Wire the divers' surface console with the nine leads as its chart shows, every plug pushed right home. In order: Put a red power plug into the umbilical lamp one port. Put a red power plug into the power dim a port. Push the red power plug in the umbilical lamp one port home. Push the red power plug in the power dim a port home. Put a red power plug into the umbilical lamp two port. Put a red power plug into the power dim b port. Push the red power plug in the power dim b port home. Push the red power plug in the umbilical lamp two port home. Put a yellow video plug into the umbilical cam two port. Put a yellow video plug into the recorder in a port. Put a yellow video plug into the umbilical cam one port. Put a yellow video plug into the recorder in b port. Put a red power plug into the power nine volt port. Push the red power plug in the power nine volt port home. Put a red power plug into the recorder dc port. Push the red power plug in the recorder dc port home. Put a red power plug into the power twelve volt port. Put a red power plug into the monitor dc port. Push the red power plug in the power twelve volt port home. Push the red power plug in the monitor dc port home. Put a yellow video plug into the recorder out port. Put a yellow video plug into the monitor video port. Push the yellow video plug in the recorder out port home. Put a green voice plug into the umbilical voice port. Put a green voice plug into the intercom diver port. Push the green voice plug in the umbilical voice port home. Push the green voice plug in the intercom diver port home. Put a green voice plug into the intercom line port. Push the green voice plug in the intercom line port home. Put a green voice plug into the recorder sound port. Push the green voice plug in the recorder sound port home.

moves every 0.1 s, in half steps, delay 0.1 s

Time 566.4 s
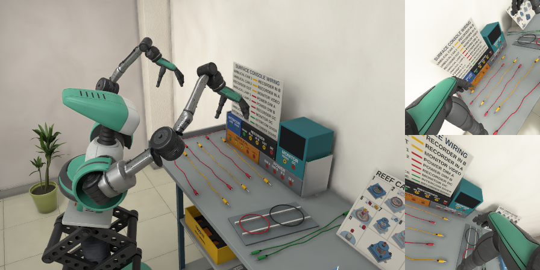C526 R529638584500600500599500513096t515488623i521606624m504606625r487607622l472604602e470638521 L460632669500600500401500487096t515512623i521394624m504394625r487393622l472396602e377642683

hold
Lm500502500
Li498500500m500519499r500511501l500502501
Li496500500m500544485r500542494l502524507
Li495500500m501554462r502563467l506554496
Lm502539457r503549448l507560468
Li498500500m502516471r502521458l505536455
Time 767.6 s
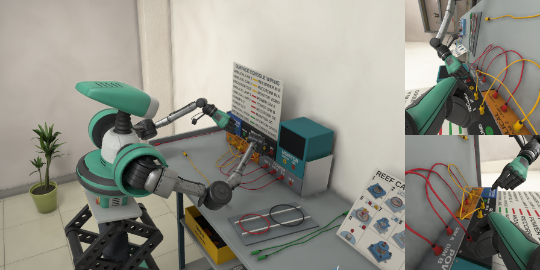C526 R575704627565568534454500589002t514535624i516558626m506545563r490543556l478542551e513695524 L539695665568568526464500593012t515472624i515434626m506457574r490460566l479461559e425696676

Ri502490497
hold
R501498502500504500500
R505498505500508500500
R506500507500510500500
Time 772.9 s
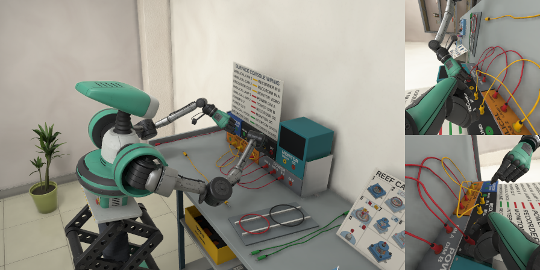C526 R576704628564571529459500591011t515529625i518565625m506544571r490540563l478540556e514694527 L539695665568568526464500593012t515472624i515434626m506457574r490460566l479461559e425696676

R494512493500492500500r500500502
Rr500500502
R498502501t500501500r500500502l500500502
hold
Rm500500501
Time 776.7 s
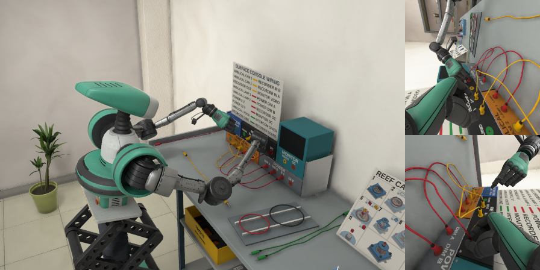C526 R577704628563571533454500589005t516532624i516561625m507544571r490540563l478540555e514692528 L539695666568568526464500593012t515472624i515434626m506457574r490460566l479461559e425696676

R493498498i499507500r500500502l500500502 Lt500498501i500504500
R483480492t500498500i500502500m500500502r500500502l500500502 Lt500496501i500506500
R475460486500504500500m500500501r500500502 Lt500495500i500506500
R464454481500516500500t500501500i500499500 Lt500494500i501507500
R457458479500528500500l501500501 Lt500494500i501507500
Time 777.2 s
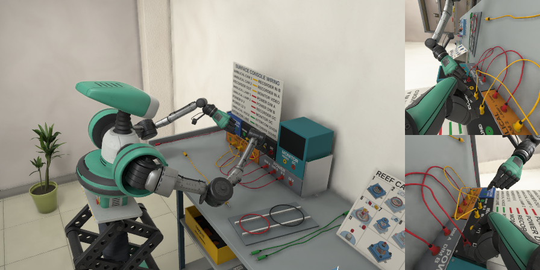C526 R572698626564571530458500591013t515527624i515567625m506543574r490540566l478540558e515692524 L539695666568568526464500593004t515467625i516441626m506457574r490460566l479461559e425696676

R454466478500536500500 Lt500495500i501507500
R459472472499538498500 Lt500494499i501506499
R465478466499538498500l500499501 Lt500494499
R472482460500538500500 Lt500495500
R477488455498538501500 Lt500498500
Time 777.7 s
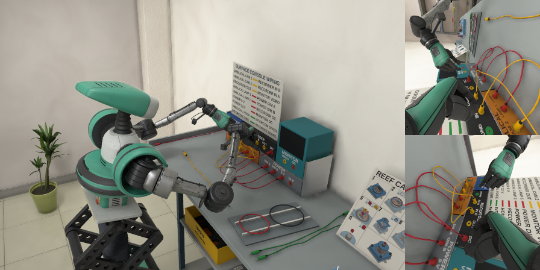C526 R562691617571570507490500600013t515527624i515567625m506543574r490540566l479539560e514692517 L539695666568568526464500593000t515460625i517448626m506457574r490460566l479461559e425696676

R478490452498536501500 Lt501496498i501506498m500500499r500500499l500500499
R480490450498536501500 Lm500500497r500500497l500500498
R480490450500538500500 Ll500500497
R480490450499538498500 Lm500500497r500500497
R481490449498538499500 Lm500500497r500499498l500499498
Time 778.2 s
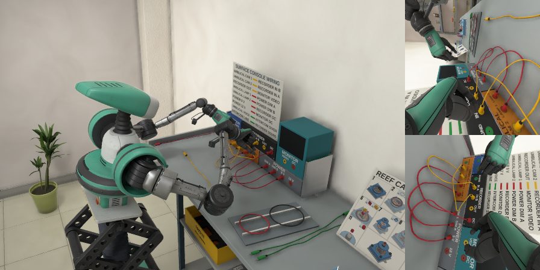C526 R557689603570570483524500597013t515527624i515567625m506543574r490540566l478539560e514692513 L539695665568568526464500593000t515460624i517449625m506457571r490460563l479460556e425696676

R481490449498538501500 Lr500499498
R482490451498538501500 Lm500500498
R482490451498538501500
R482490451498538499500 L498500499
R481490449498538499500 L489498484500490500500t500496499i500504499
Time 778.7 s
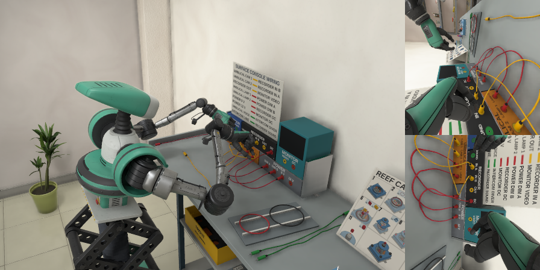C526 R552686588560570460555500583013t515527624i515567625m506543574r490540566l478539560e515691514 L539695665568568526464500593000t515460624i517449625m506457568r490459561l478459555e425696676

R480490452498536501500e506480500 L478496467500480500500
R481490454498534501500e515438481 L467494451500474500500
R483488455498534501500e522382459 L461494442498470501500i501504499
R486488450498536501500e514350453 L459496437498466501500
R487490446500538500500e497350459 L459494435498462501500
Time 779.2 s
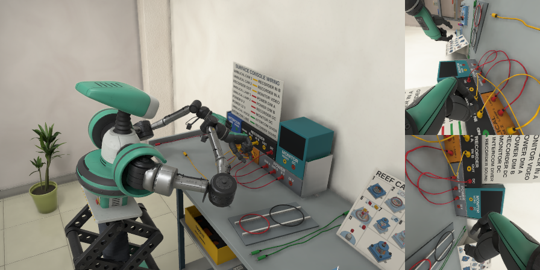C526 R546684575545569443579500562013t515527624i515567625m506543574r490540566l478539560e518670507 L530694654560569541443501582000t515461624i517449625m506457568r490459561l478459555e420699677

R487490446500538500500e484368473 L456494433498462501500
R487488446500538500500e478388481 L456492433498462501500e509504493
R485488446500538500500e473404487 L457496435499462502500e537508477
R485488446500538500500e470414488 L459494437499462502500
R485490446500538500500e469426492 L459496435498462501500t500496499
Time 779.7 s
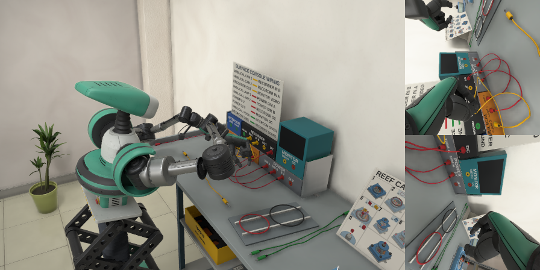C526 R541682560523568431595500531013t515527624i515567625m506543574r490540566l478539560e512642501 L518693637542570558418501558000t515461624i517449625m506457568r490459561l478459555e427702672

R487486446500538500500e467432493 L459492435498462501500
R485488446500538500500e467442495 L457492435498462501500
R483490449500536500500e467448495 L457494437499462502500
R489492460500528500500e474462497 L466494445499468502500e560460469
R493492475500518500500e483476499 L476494453499478502500t501496498e548404507
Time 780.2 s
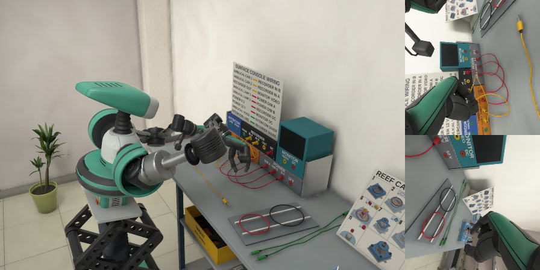C526 R537680546500569427600500500013t515527624i515567625m506543574r490540566l478539560e503627499 L507691621521571567404502528000t515461624i517449625m506457568r490459561l478459555e442698661

R496496485498512501500e490486501 L479498464501482502500e536352531
R496496487498510501500e492488500 L480498472499480502500i501503499e527340522
R497498490 L473496464496474501500t500497499e526334490
R497498497500502500500 L467494449496470501500i500502499e529330454
R499500498 L463492442496466501500t500496499e524342431
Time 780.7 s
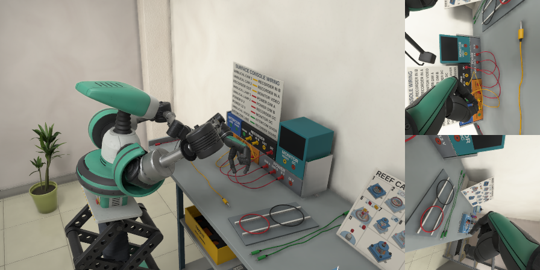C526 R536679544494568427600500492013t515527624i515567625m506543574r490540566l478539560e502625499 L499691611506571570400501507000t515462624i518451625m506457568r490459561l478459555e450657661

Re500500500 L460492441496464501500t500495499e518368410
L462492446498466501500e512402411
L469494457498472501500e507434427
L480496472496482501500t500495498i500499500m500500501e502464454
L490498488498492501500l501501501
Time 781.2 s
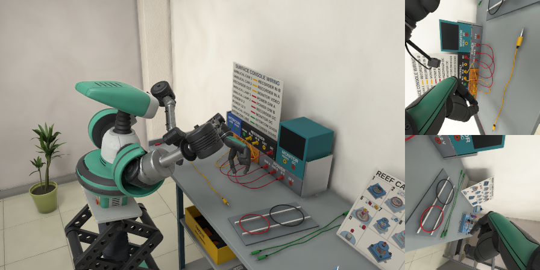C526 R536679543494568427600500492013t515527624i515567625m506543574r490540566l478539560e502624499 L490690599487572569402501481000t514462624i517452625m506457568r490459561l478459555e453634642

Lm500500501r500500501
hold
L500500500r500499500l500500499
Lm500500499r500499499 B501503501
B503510505
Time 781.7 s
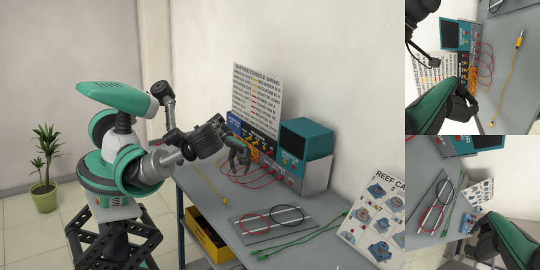C526 R536679544494568427600500492013t515527624i515567625m506543574r490540566l478539560e502625499 L490690599486572568402501480000t514462624i517451625m506457569r490459561l479460555e453633642

Li501499500r500500499 B506520509
B509530514
B512539518
Li500499500 B514547523
B516554526
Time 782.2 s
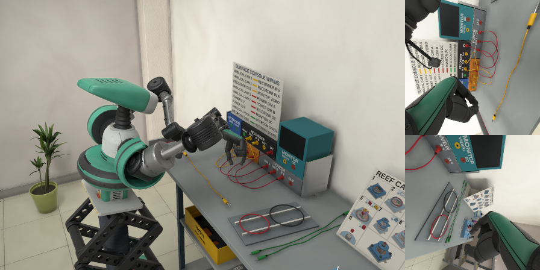C526 R533679568498568427600500498013t515527624i515567625m506543574r490540566l478539560e501625522 L484690621483572568403501475000t514462624i518451625m506457568r490459561l479460555e445633661

Lt501496498 B517560528
B518564529
Lt500496498i500498500 B519566531
Lt500496499 B519566532
B519566531
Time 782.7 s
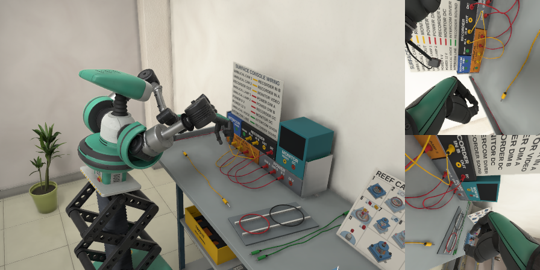C526 R523679617506568427600500509013t515527624i515567625m506543574r490540566l478539560e497625567 L468690663475572565407501464000t515463623i518451625m506457568r490459561l479460555e425633699

B518563529
B517559528
B515554526
B514547522
Li500498500 B512539518
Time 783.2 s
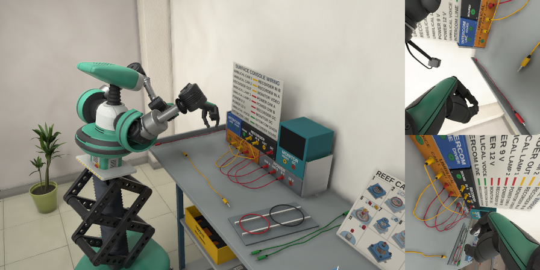C526 R509679659514568428598500519013t515527624i515567625m506543574r490540566l478539560e488625606 L450690700469572562411501455000t515463624i518451625m506457568r490459561l479460555e404633731

Li500498500 B509529514
Li500498500 B506520509
B503510505
hold
hold
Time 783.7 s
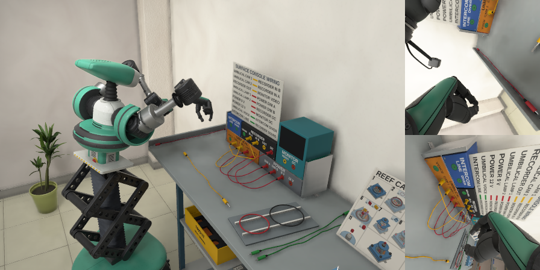C526 R504679671516568428598500522013t515527624i515567625m506543574r490540566l478539560e485625618 L444690710467572561412501452000t515463624i518451625m506457568r490459561l479460555e396633740

hold
hold
hold
L499518502e500492494
L498536501e501486487
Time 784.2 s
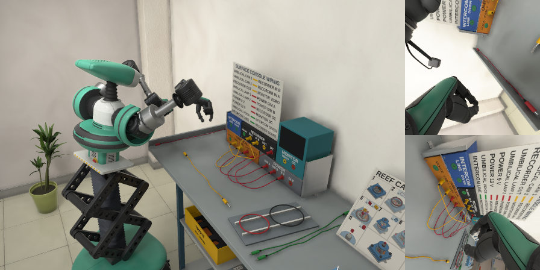C526 R504679671516568429598500522013t515527624i515567625m506543574r490540566l478539560e485625618 L444691710467572561412501452000t515463624i518451625m506457568r490459561l479460555e397633740

L498550499e504488484
L496556501
L497558505e519540509
L497560505i500498500e522566525
L497562503e522576525
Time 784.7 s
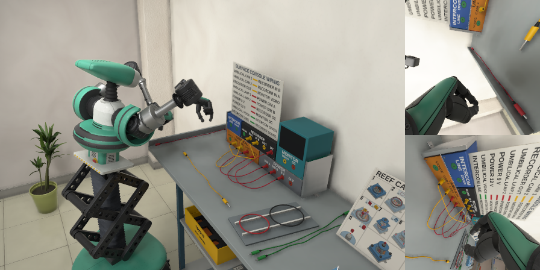C526 R504679671516568429598500522013t515527624i515567625m506543574r490540566l478539560e485625618 L443706711467572561412500452000t515463624i519451625m506457568r490459561l479460555e400639740

L497562503e517578522
L497560503500502500500e513576517
L497556503t500497498e508562512
L496554501e506546507
L499540502t500497499e504532501
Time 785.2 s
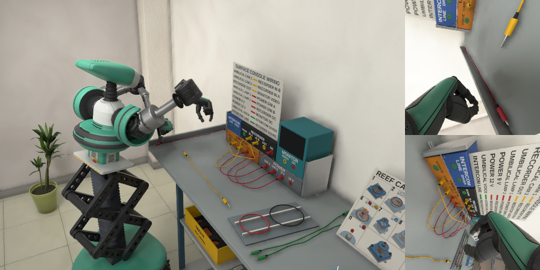C526 R504679671516568429598500522013t515527624i515567625m506543574r490540566l478539560e485625618 L443721711467572561412500453000t515463623i519451625m506457568r490459561l479460555e404657743

L498524501
Lt500496499
hold
hold
L499512511
L496524522e493492510
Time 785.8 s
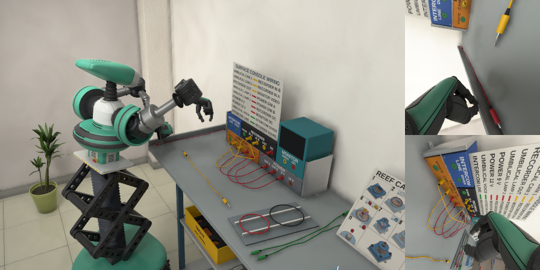C526 R504679671516568429598500522013t515527624i515567625m506543574r490540566l478539560e485624618 L442725712468572561412500453000t515463623i519451625m506457568r490459561l479460555e404659744

L494530523e495480504
L496528516
L497528511t501494498i500500499
L496534514t503489497i501506497m500499499r500500499l500499499e498528509
L499528511i501505497m500500497r500499497l501499498e497534511
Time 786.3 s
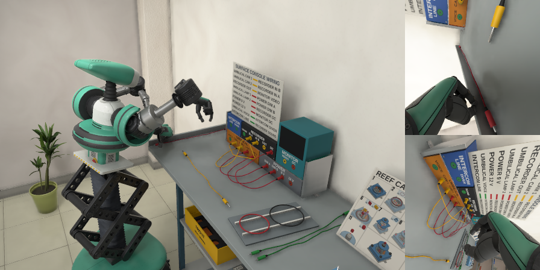C526 R504679670516568429598500522013t515527624i515567625m506543574r490540566l478539560e485624618 L442731714468572562412500453000t513461622i519452625m506457568r490459561l478460555e404659744

L501518504t502489496i502508496m500500497l501499498e500532506
L503510495t502488496i501509495m500500497r500499497l500499498e502526499
L504508486i500509495m500499498l500499498e505526496
L508508477t502487496m500499498r499499498e509530489
L512508470i497508496l500500499e514528484
